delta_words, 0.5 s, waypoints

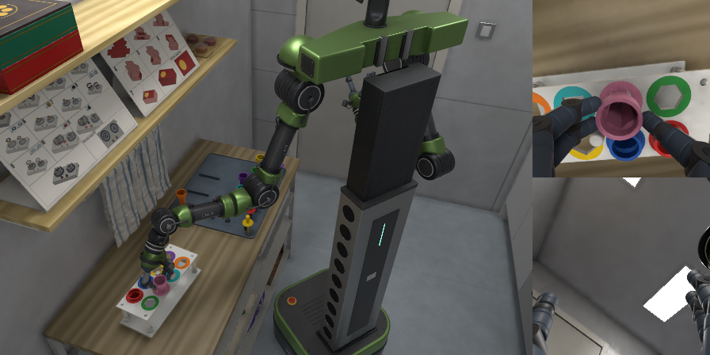R 376 770 1622, -9 -98 17, 49 -19 -85, 126, tips 0 -75 146, 12 74 147, -12 74 147. L -349 1202 925, 2 100 1, -60 2 -80, 39, tips 0 28 145, 12 -28 147, -12 -29 147. Base. Camera 2122, 1 63 78, 100 -1 0

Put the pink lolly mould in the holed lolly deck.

R right 0t500500500i500500500m500500500 L down 33 tipaway 0 close 15t500496499i500505499m500503499 B500500500
